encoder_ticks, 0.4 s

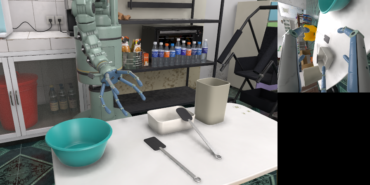R joints 18 26 5 28 -37 -24 -144, 651 -47 642, 87 20 -44, -46 63 -62, 158, tips 0 -86 192, 80 -26 192, 50 69 192, -49 68 192, -80 -26 192. Torso joints 7. Camera 1454 -336 972, -87 37 -33, 39 92 1
2251,2345,2107,2372,1629,1775,407,158,0,-86,192,80,-26,192,50,69,192,-49,68,192,-80,-26,192,7

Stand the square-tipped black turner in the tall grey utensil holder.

2169,2352,2114,2307,1612,1861,719,135,0,-74,192,69,-23,192,42,58,191,-43,59,192,-69,-23,192,7
